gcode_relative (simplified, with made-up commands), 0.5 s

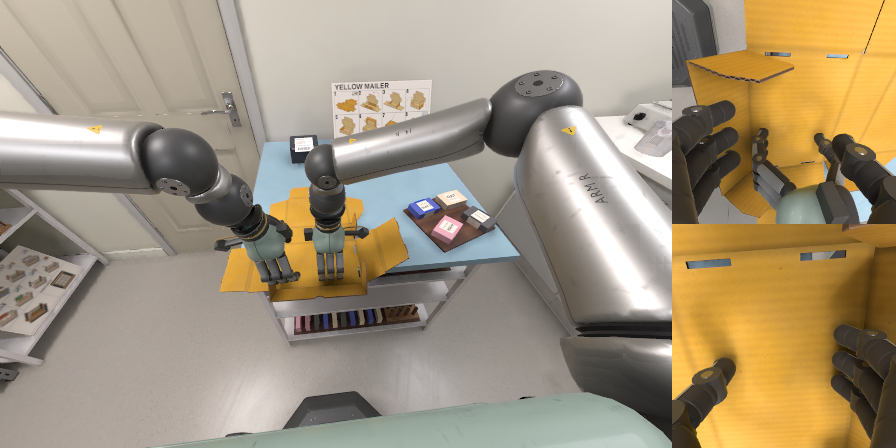R 487 -26 20, -1 0 -100, -100 1 1, 79, tips 0 -50 145, 23 48 146, 0 47 146, -23 47 147. L 446 76 111, 21 -22 -95, 98 -1 22, 77, tips 0 49 145, 23 -47 147, 0 -45 146, -23 -44 146. Base. Head -6 47. Camera 131 -9 550, 68 -7 -73, -10 -99 0

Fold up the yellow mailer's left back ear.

T1 G91 G1 X0.1 Y0.4 Z-0.1 A0.1 B-0.5 C-0.2 S81.9
T1 M100 (index) 0.0 1.0 0.9
T2 G91 G1 X52.3 Y60.2 Z14.2 A-9.9 B15.1 C-1.8 S78.1
T2 M100 (index) 0.0 -1.2 0.0
T2 M100 (middle) 0.0 -2.2 0.1
T2 M100 (ring) 0.0 -3.3 0.6
